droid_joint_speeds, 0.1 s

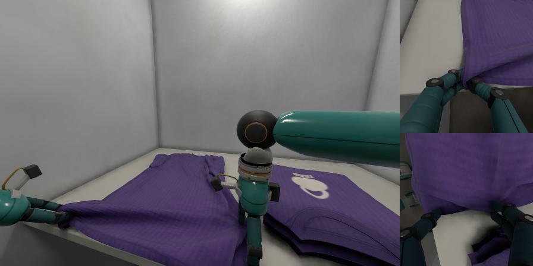R joints 68 35 -63 94 68 -90 77, 447 -74 21, 0 0 -100, 99 -16 0, 87, tips 0 -53 146, 12 51 147, -12 51 147. L joints 4 39 9 113 -132 64 -98, 464 378 28, 66 -20 -72, -28 -96 1, 0, tips 0 5 146, 12 -4 148, -12 -6 147. Torso joints 480. Base. Head 5 10. Camera 201 8 292, 98 9 -17, 9 -100 0

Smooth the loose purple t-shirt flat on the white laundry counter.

[0.03, 0.01, 0.02, 0.03, 0.03, -0.04, 0.01, 0.31, 0.000, 0.000, 0.000, 0.000, 0.000, 0.000, 0.000, 0.000, 0.000, 0.00, 0.00, 0.00, 0.00, 0.00, 0.00, 0.00, 1.00, 0.000, 0.000, 0.000, 0.000, 0.000, 0.000, 0.000, 0.000, 0.000, 0.000, 0.000, 0.000, 0.00, 0.00, 0.00]
